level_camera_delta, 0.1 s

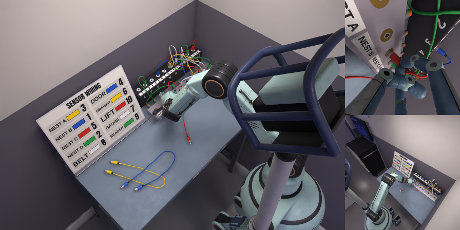R -12 1173 995, -7 55 83, -8 -83 55, 14, tips 0 28 100, 9 0 141, -8 -1 140. Base. Camera 1240, 0 80 60, 100 0 0

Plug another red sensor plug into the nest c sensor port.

R500496501500500500501t500500501i483497490m517496489 B500500500
